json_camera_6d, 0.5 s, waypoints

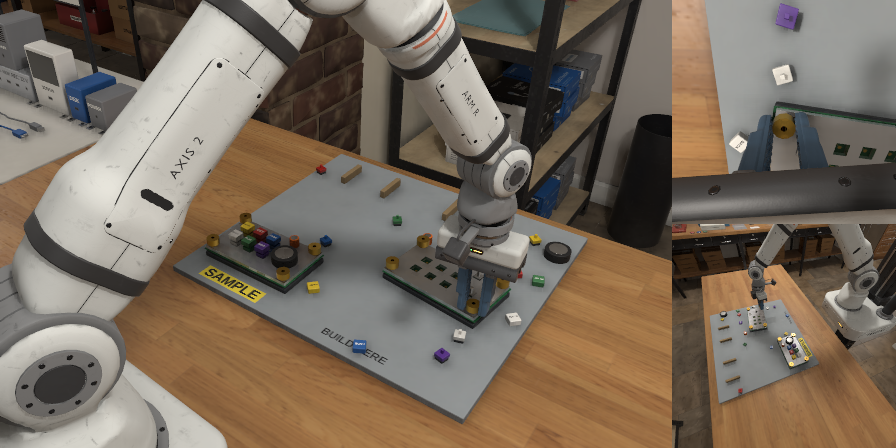R 194 111 911, 1 83 56, -87 -27 41, 20. Base. Camera 1508, 0 -82 -57
{"arm": {"position": [0.194, 0.111, 0.911], "rotation": [-0.492, 0.495, -0.716, -0.870, -0.269, 0.412], "gripper": 0.020}, "base": [0.000, 0.000, 0.000]}

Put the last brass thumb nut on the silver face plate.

{"arm": {"position": [0.194, 0.111, 0.911], "rotation": [-0.585, 0.466, -0.664, -0.811, -0.323, 0.488], "gripper": 0.035}, "base": [0.000, 0.000, 0.000]}
